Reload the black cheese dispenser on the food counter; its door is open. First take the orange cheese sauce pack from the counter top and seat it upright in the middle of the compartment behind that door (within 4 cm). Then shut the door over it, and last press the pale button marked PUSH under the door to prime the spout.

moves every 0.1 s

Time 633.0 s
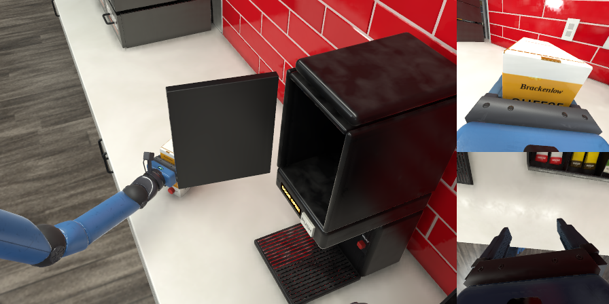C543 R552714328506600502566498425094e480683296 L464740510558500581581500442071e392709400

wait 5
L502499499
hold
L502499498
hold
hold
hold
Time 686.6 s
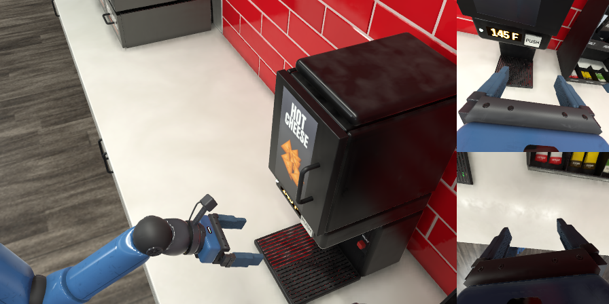C543 R552714328506600503566498425094e480683296 L511700397585546527533495406094e394715370

hold
hold
hold
hold
hold
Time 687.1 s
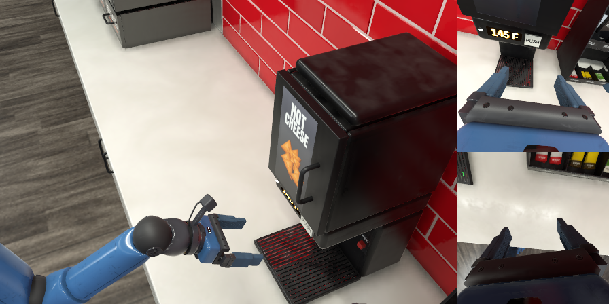C543 R552714328506600503566498425094e480683296 L511700397585546527533495406094e394715370

hold
hold
hold
hold
hold
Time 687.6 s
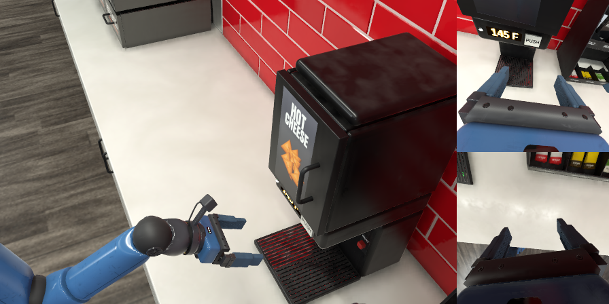C543 R552714328506600503566498425094e480683296 L511700397585546527533495406094e394715370

done
